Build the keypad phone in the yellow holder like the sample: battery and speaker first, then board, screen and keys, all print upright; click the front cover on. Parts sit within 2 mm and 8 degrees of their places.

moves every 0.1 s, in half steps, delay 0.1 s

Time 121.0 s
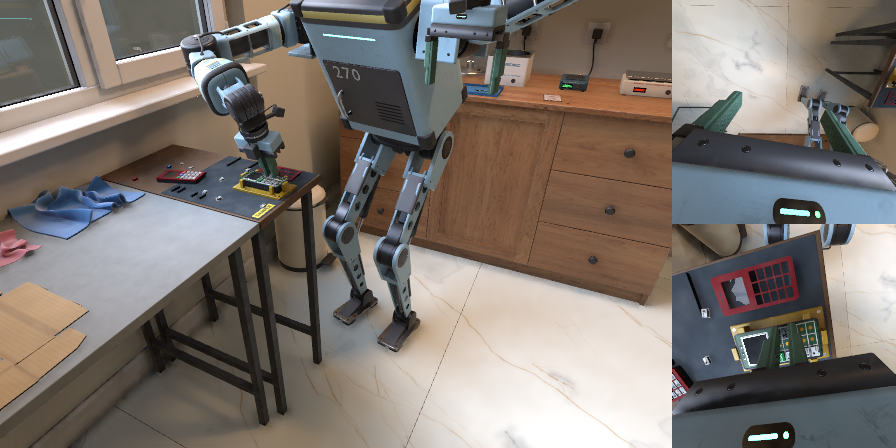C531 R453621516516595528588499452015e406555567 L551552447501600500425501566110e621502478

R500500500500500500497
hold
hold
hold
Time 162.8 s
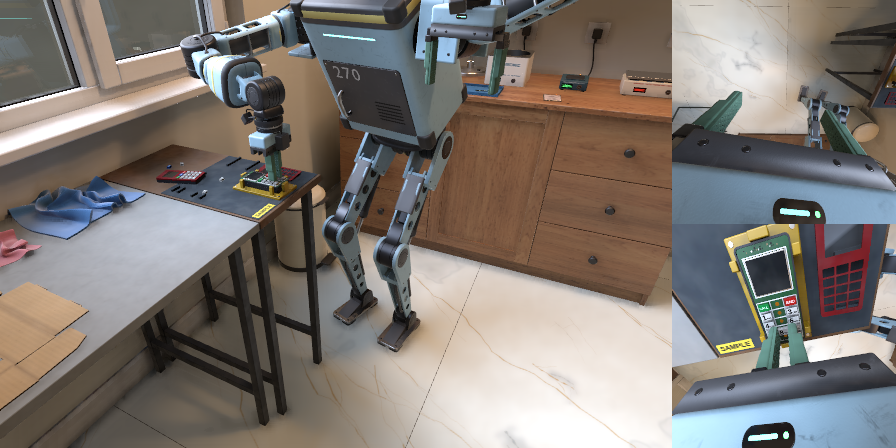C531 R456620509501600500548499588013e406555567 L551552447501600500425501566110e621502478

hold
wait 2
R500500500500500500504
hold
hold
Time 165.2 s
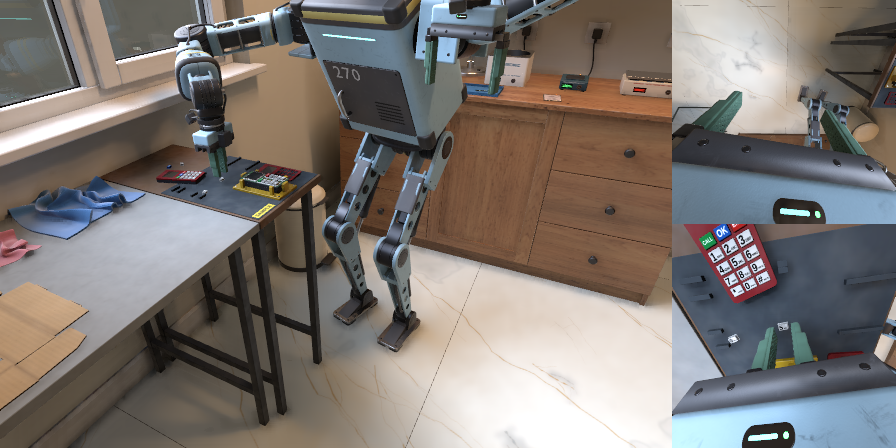C531 R416625528500600500539500592021e393553600 L551552447501600500425501566110e621502478

hold
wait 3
R500508500
R501514498
R502514500
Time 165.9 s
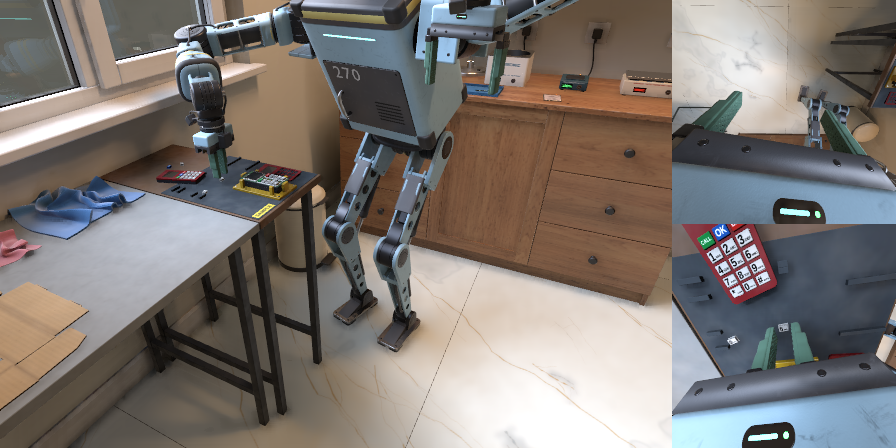C531 R416626528500600499539500592021e393553600 L551552447501600500425501566110e621502478

R500510500
hold
hold
R500502500500500500497
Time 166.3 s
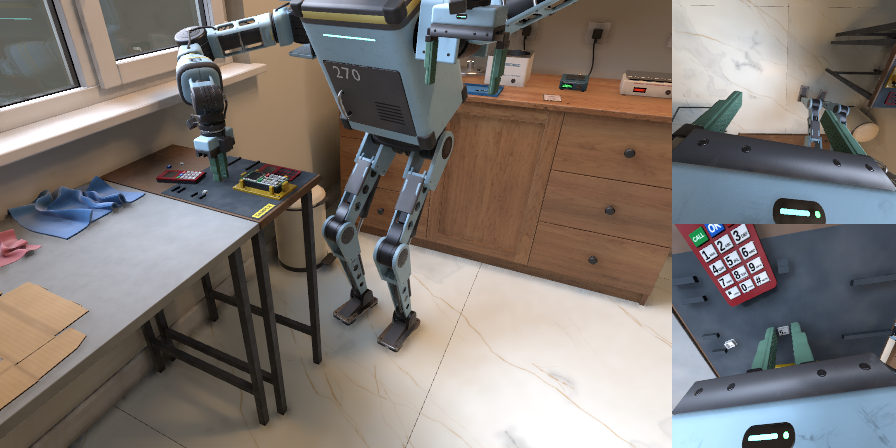C531 R416628528500600500539500592021e393555599 L551552447501600500425501566110e621502478

R500502500500500500496
R500500500
R500498500500500500497
hold
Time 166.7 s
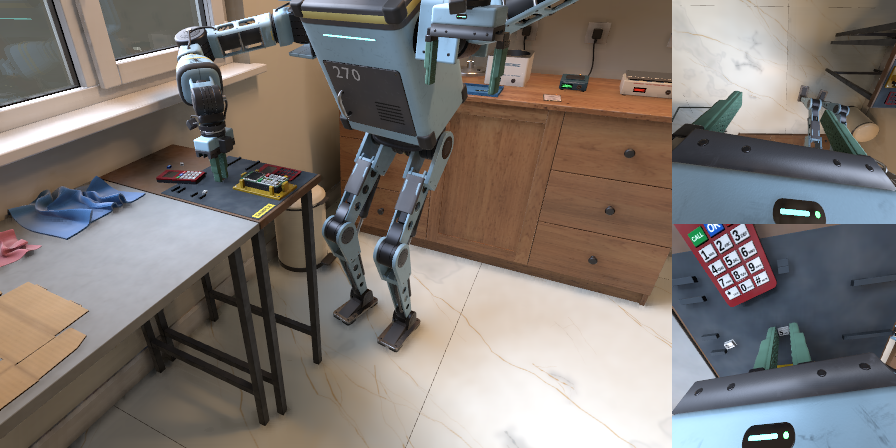C531 R416628528500600500539500592017e393555599 L551552447501600500425501566110e621502478

R500500500500500500497
hold
hold
hold
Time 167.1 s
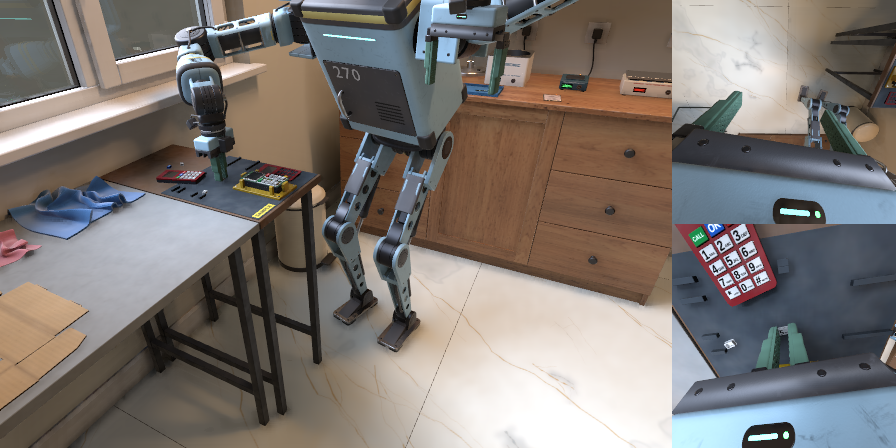C531 R416628528500600500539500592013e393555599 L551552447501600500425501566110e621502478

hold
R502486500
R505470497
R522450488500502500500
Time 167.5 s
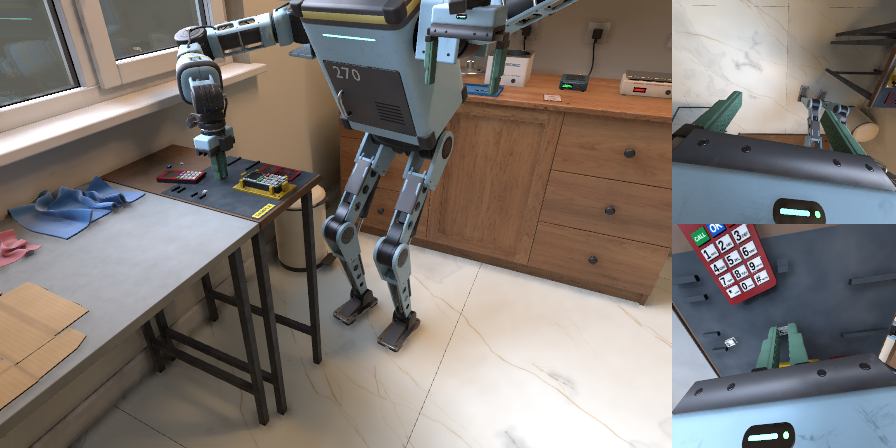C531 R416626528500600500539500592013e393554600 L551552447501600500425501566110e621502478

R544442479500504500500
R576454465500506500500
R601476452500508500500e521494419
R613492447500508500500e532500403
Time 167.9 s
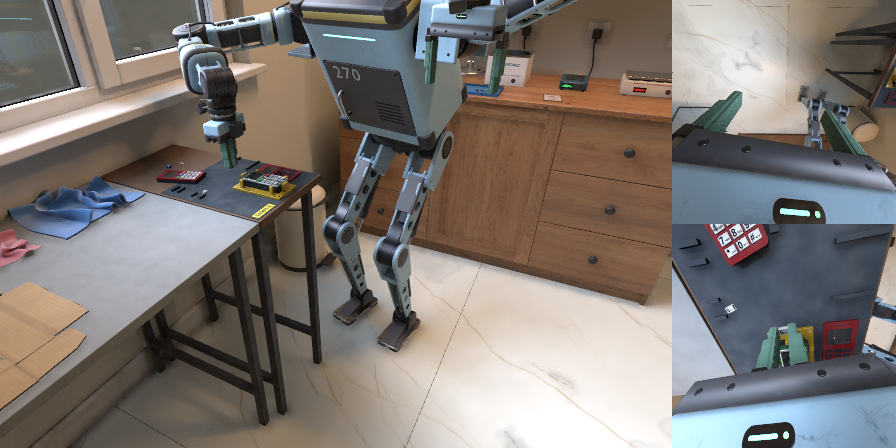C531 R428616522500600499542500591013e394551594 L551552447501600500425501566110e621502478

R611498450500508500500
R595504458500506500500
R572508468500504500500
R541514482
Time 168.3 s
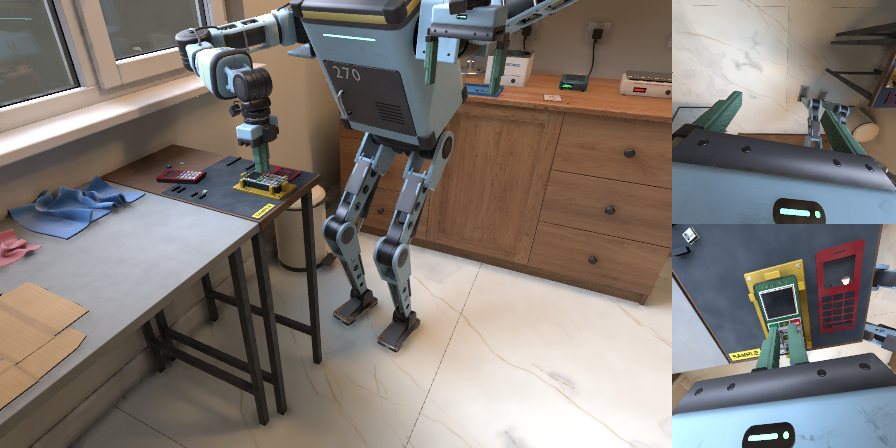C531 R451617512500600500547500588013e403553571 L551552447501600500425501566110e621502478

R518516491
R505514497
R500510500
hold
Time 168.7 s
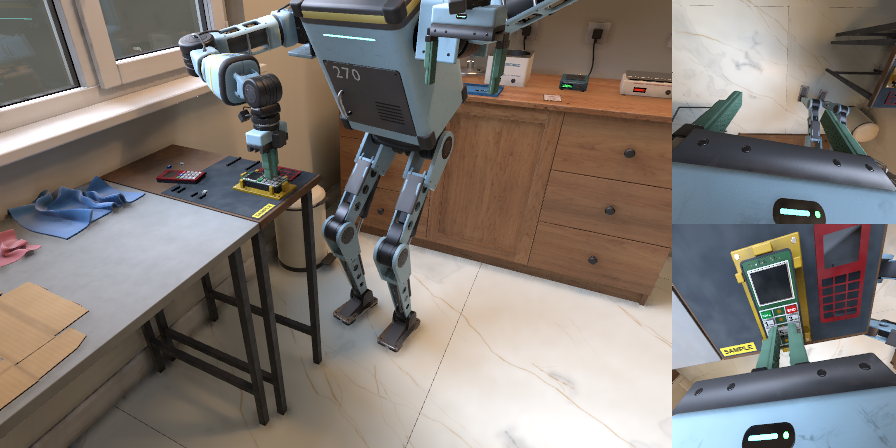C531 R454619511500600500548500588013e404554569 L551552447501600500425501566110e621502478

R500502500
hold
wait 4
R500502500501502498500
hold
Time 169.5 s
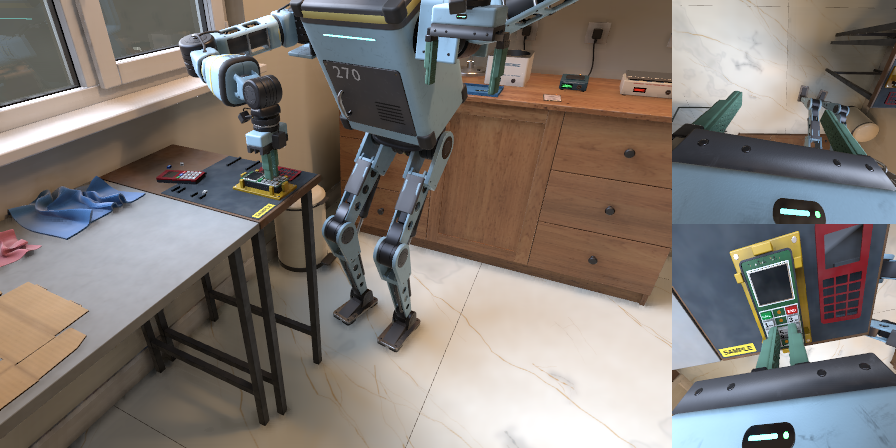C531 R454620511500600500548500588013e404555569 L551552447501600500425501566110e621502478

R498504500
hold
R500502500
hold
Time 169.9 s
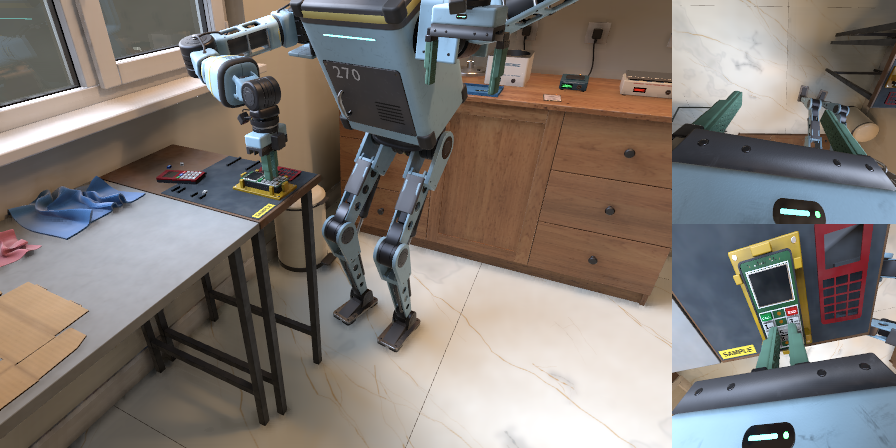C531 R454620511501600500548499588013e404555570 L551552447501600500425501566110e621502478

hold
hold
R500500500500500500504
hold
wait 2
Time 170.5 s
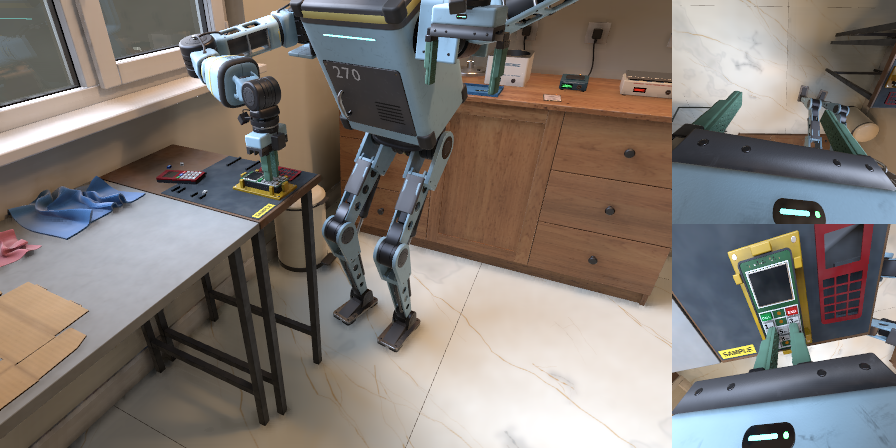C531 R454621511501600500548499588017e404555569 L551552447501600500425501566110e621502478

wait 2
R496490499
R487480499500504500500
R463480499500522500500
R436488501500544500500
R416496502500564500500
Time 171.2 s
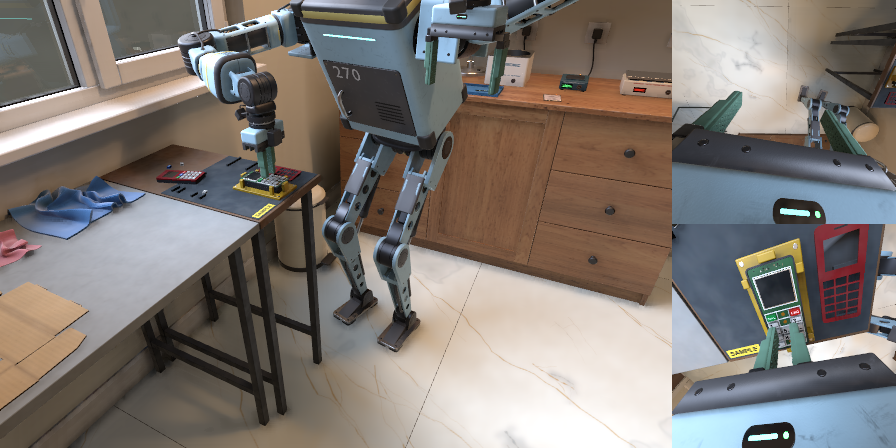C531 R450617510501600500554499584017e403554571 L551552447501600500425500566110e621502478

R405500501500578502500
R405500501500584502500e481494538
R410502502500584502500e484494535
R409508500500584500500e487500532
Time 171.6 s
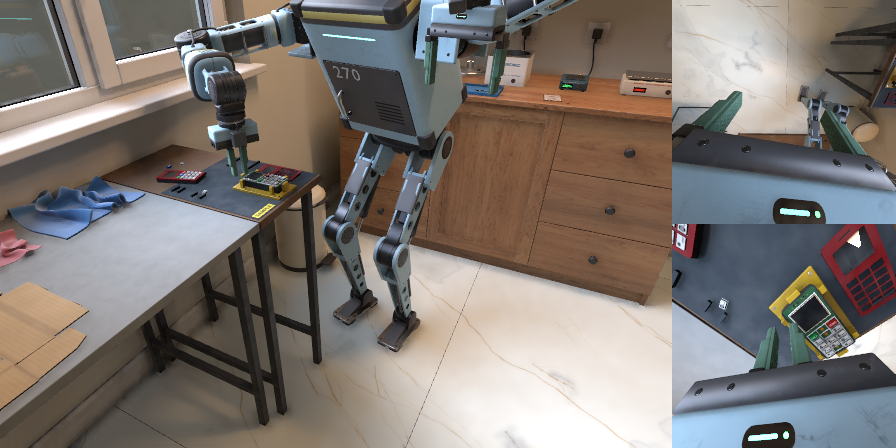C531 R431617511501600500590499544017e398553580 L551552447501600500425501566110e621502478

R411516499498578500500
R428528501500562502500
R449532502500542502500
R473528500499524502500
